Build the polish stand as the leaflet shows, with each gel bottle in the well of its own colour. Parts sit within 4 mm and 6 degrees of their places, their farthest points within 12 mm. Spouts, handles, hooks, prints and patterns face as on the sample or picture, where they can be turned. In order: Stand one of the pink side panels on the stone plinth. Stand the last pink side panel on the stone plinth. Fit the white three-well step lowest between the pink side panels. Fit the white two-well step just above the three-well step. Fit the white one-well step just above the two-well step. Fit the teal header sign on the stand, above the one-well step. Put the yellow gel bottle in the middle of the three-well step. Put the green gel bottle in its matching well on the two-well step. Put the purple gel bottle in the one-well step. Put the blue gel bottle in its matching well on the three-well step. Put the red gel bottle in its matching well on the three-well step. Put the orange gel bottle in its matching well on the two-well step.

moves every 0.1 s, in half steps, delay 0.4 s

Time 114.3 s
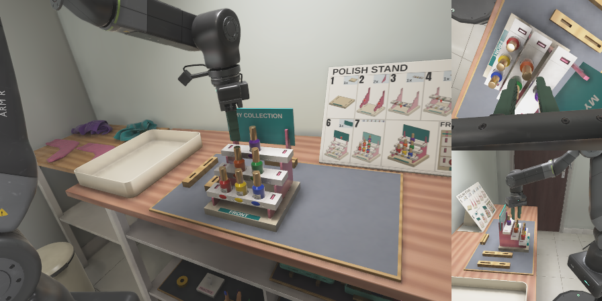C525 R495559399500600501492499600027e430460346

R484456475
R492478486
R497494495
hold
hold
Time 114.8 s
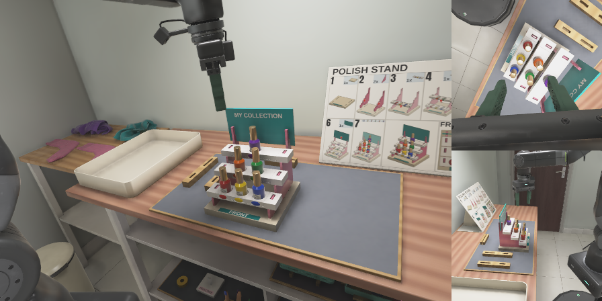C525 R489537391501600500492500600059e420455334

hold
hold
hold
hold
hold
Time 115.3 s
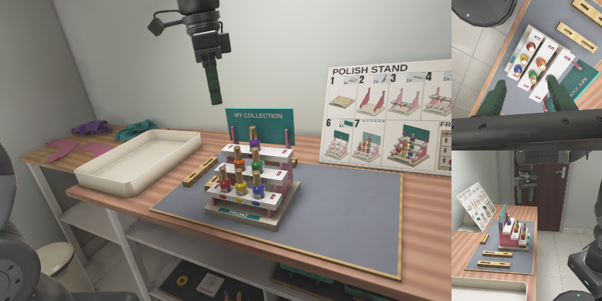C525 R489535389501600500492500600059e419454332

hold
hold
hold
hold
hold
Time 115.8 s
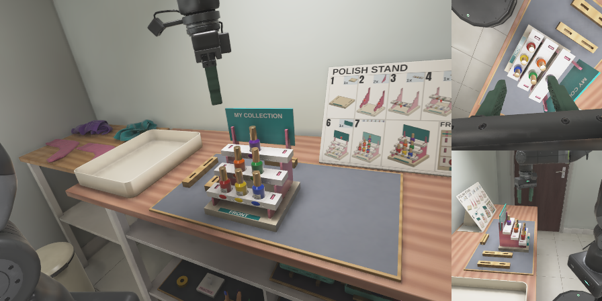C525 R489535389501600500492500600059e419454332

done
